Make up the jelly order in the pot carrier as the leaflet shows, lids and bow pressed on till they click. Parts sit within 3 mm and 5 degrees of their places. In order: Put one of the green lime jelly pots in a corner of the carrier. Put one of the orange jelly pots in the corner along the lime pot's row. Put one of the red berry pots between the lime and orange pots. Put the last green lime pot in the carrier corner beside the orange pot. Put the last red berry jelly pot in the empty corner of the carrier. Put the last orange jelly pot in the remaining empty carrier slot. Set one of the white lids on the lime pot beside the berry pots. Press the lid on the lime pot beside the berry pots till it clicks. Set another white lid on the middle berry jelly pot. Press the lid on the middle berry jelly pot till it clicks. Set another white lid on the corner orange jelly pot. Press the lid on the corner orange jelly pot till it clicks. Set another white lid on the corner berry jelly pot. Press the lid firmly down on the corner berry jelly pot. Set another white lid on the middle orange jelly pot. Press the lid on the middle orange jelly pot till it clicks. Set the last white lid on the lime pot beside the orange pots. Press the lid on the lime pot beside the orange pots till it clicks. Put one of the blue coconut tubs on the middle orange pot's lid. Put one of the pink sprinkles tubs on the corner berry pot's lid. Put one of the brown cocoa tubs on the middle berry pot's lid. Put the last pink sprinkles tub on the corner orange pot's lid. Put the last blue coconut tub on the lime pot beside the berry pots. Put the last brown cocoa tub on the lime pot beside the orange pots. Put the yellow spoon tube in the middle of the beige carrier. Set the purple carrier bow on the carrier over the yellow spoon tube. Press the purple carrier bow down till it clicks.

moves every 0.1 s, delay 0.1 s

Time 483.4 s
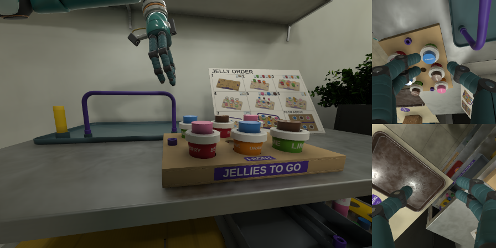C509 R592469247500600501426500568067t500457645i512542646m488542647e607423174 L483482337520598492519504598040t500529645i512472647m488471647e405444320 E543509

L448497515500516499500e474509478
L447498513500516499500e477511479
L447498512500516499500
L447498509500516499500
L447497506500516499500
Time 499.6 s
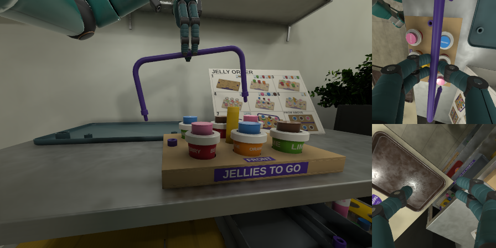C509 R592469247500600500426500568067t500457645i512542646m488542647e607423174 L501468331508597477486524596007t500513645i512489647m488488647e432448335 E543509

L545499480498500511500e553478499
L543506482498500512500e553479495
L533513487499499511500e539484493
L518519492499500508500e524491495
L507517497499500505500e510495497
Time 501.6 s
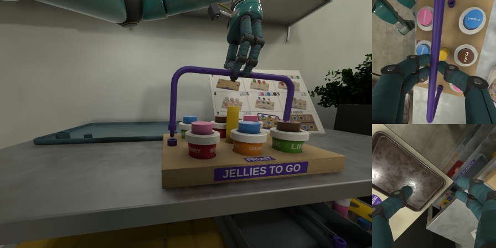C509 R592469247500600500426500568067t500457645i512542646m488542647e607423174 L524482320486595472481525595007t500513645i512489647m488488647e460440335 E543509

L496506500501500496500
L497505500501500497500
L498503499500500498500
hold
hold
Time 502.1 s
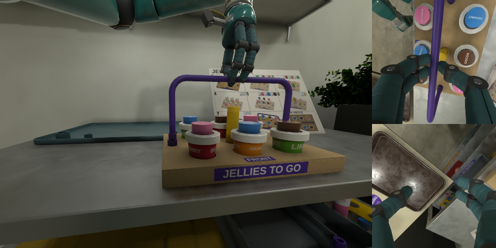C509 R592469247500600501426500568067t500457645i512542646m488542647e607423174 L523485320491596473482526595007t500513645i512489647m488488647e455441336 E543509

hold
Lt500490496i500508497m500508497
Lt500501500i500501500m500501500
Lt500502500i500499500m500499500
Lt500502500i500497500m500497500
Lt500503500i500496500m500496500
Lt500504500i500495500m500495500
Lt500503500
hold
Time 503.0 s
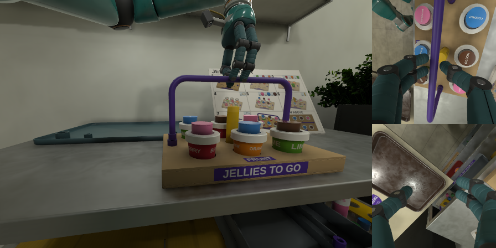C509 R592469247500600500426500568067t500457645i512542646m488542647e607423174 L523485320492596472482526595018t500518646i512484647m488483647e454441336 E543509

hold
hold
L501497501
L501492502
L501491502
L500495501m500501500
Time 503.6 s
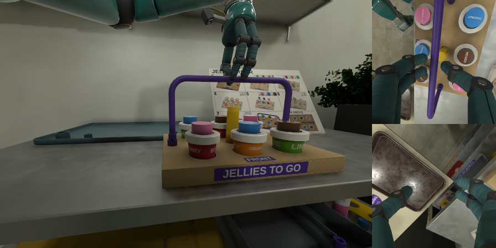C509 R592469247500600500426500568067t500457645i512542646m488542647e607423174 L523482320492596472482526595020t500519646i512482647m488482647e455441336 E543509

hold
hold
Lt500495500i500505500m500506500
Lt500494500i500506500
Lt500494500i500506500m500507500
Lt500494499i500506499m500507499
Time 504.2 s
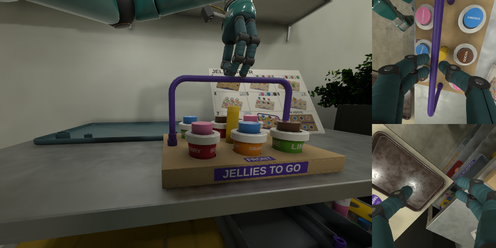C509 R592469247500600500426500568067t500457645i512542646m488542647e607423174 L523482320492596472482526595011t500514646i512486647m488487647e455440336 E543509

Lt500494500i500506500m500507500
Lt500495500i500506500m500506500
Lt500495500i500505500m500501499
L500504500t500494497i500504498m500507497
L500508500t500495497
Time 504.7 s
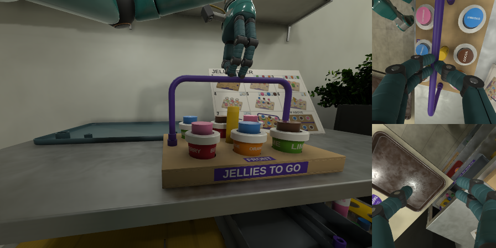C509 R592469247500600501426500568067t500457645i512542646m488542647e607423174 L523482320492596472482526595000t500508646i512494647m488491648e455440336 E543509

L500512500
L499515499
L499515500
hold
hold
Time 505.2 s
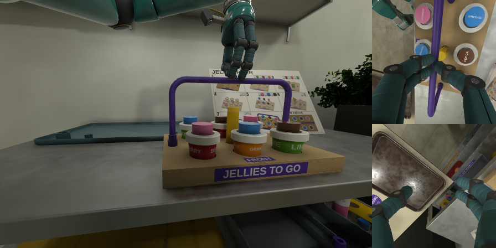C509 R592469247500600501426500568067t500457645i512542646m488542647e607423174 L523483320493596472483526595000t500508644i512492646m488491647e454441336 E543509

L500502501t500497499i500502499m500505498
L501491503t500499500i500501500m500502500
L500478505t500501500i500499500m500499500
L497467503t500505500i500496500m500495500
L486466490t500514501i500487501m500487500
L475471477t500520501i500480501m500481500
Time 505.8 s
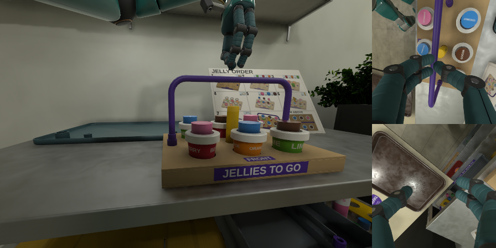C509 R592469247500600500426500568067t500457645i512542646m488542647e607423174 L523474322492596472482526595000t500508644i512492646m488491647e456438335 E543509

L469477472
L470482472e475490494
L476488476t500504500
L483492483m500499500
L491496492
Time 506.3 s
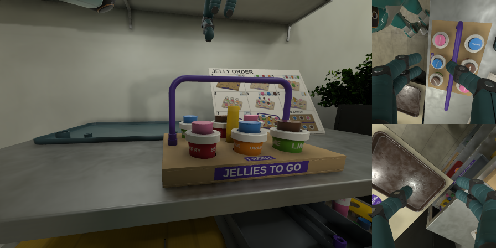C509 R592469247500600500426500568067t500457645i512542646m488542647e607423174 L509463308492596473482525595039t500528645i512473647m488472647e444433332 E543509

hold
hold
L501500500
L502501499
L511509497502500499500
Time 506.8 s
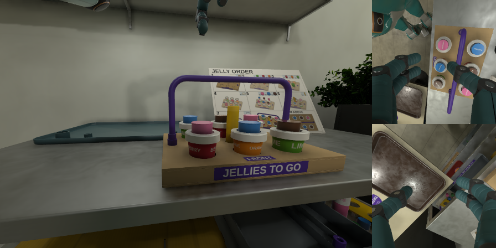C509 R592469247500600501426500568067t500457645i512542646m488542647e607423174 L506462306492596473482526595040t500529645i512472647m488472647e442432332 E543509

L521518495504500499500
L529525493505500498500
L533529492505501498500
L534532492505501497500
L534533492506500497500
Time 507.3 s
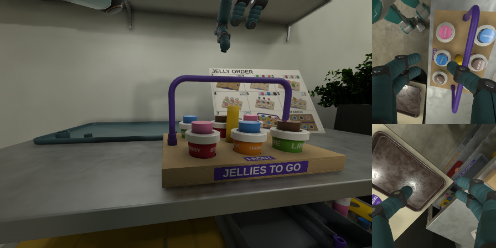C509 R592469247500600500426500568067t500457645i512542646m488542647e607423174 L518472303493598479483520597040t500529645i512472647m488472647e452433333 E543509

L532534492506500497500
L530535492506500497500e527505499
L527537493506500497500
L523538494506500497500
L514534496504500497500
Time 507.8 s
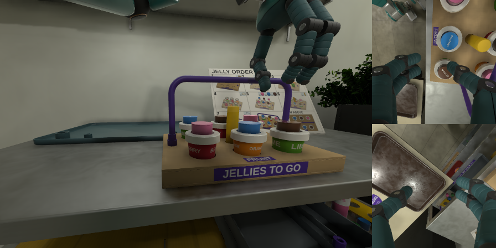C509 R592469247500600501426500568067t500457645i512542646m488542647e607423174 L535491300498599490484509598040t500529645i512472647m488472647e467437333 E543509

L507526498503500498500
L502514499502500499500
hold
L500500500
hold
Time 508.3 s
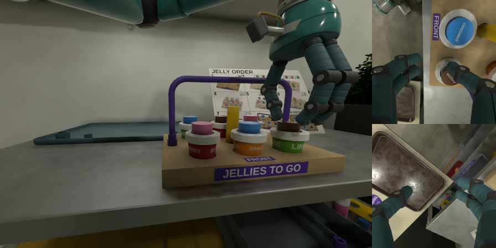C509 R592469247500600500426500568067t500457645i512542646m488542647e607423174 L539502299500600495485505599040t500529645i512472647m488472647e472441334 E543509

hold
L500504500
L500509500
L500510500
L501508500
L502504500
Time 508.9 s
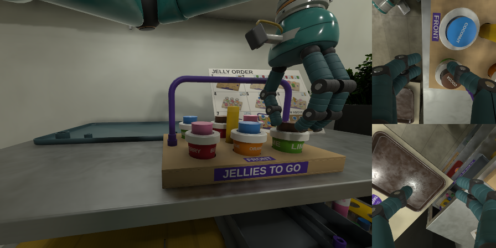C509 R592469247500600500426500568067t500457645i512542646m488542647e607423174 L539505299500600495485505599040t500529645i512472647m488472647e472443334 E543509

L503501501
L503500502
L503500501
hold
hold
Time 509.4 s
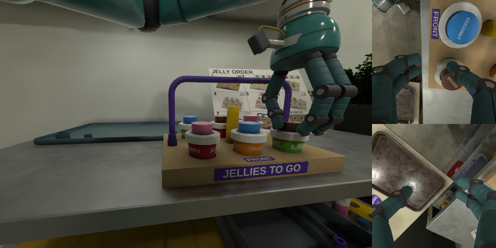C509 R592469247500600500426500568067t500457645i512542646m488542647e607423174 L541506299500600495485505599040t500529645i512472647m488472647e473443334 E543509

hold
L498499500
L497495499
L498485499
L499474500
L500463502498500501500
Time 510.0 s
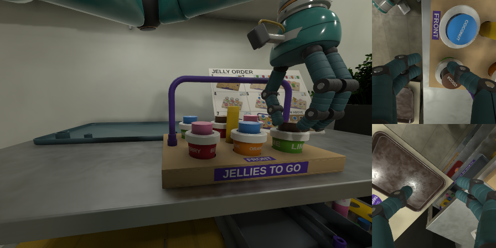C509 R592469247500600500426500568067t500457645i512542646m488542647e607423174 L540503299501600495485505599040t500529645i512472647m488472647e473442334 E543509

L500456505497500502500
L499454511496500503500e498482493
L499455517496500504500
L499458524496500504500
L498463528496500503500
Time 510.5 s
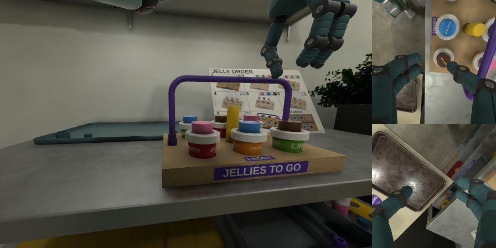C509 R592469247500600500426500568067t500457645i512542646m488542647e607423174 L540480303497599490484510598040t500529645i512472647m488472647e471434331 E543509

L498471527496500502500
L499479523497500502500
L499489513499500502500
L500497504
hold
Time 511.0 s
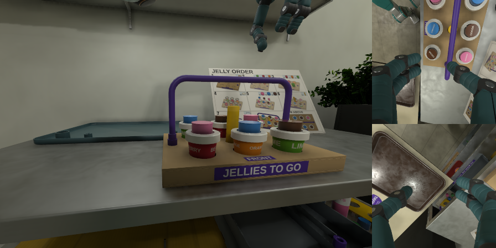C509 R592469247500600500426500568067t500457645i512542646m488542647e607423174 L539466315493598483484515597040t500529645i512472647m488472647e472431329 E543509

hold
hold
hold
hold
hold
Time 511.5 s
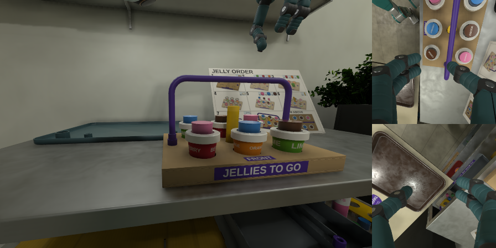C509 R592469247500600500426500568067t500457645i512542646m488542647e607423174 L539466315492598484484515598040t500529645i512472647m488472647e472431329 E543509

hold
hold
hold
hold
hold
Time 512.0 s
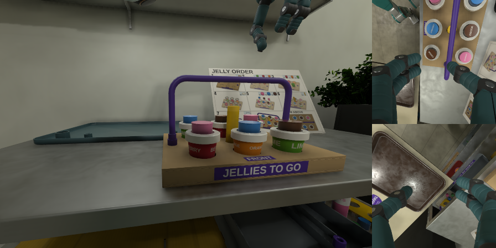C509 R592469247500600500426500568067t500457645i512542646m488542647e607423174 L539466315492598484484515598040t500529645i512472647m488472647e472431329 E543509

done
